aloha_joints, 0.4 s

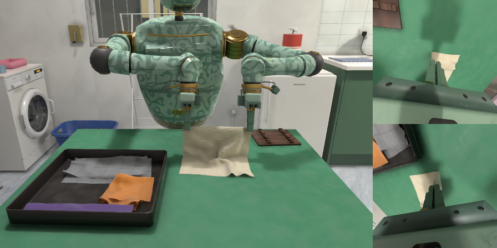R joints 96 3 -95 101 108 -108 44, 424 55 112, 21 -1 -98, -98 1 -21, 2. L joints 73 66 -70 131 102 -107 6, 425 272 112, 22 0 -98, 98 -1 22, 2. Torso joints 282. Base. Camera 1360 115 479, -93 -6 -36, -7 100 -1
[1.281, 1.149, -1.215, 2.284, 1.786, -1.860, 0.105, 0.02, 1.678, 0.055, -1.652, 1.769, 1.884, -1.878, 0.771, 0.02, 0.282, 0.000, 0.000, 0.000]

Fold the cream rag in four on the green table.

[1.299, 1.094, -1.247, 2.166, 1.917, -1.915, 0.074, 0.00, 1.630, 0.054, -1.629, 1.665, 1.975, -1.866, 0.657, 0.00, 0.282, 0.000, 0.000, 0.000]
